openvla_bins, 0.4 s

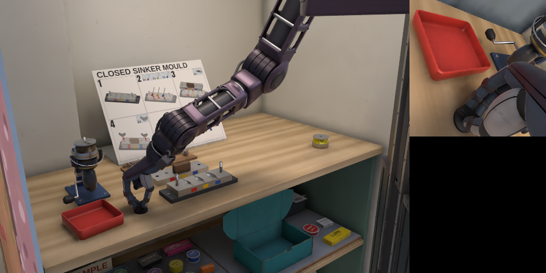R -147 149 860, 2 95 31, -97 -6 25, 6, tips 12 29 104, 20 48 105, 5 47 105, -9 36 47, -18 35 43. Base. Camera 422, -3 -95 -31

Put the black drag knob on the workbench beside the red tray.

128 128 128 128 128 128 70 128 117 129 128 137 129 128 140 129 128 128 131 128 128 130 128 128 128
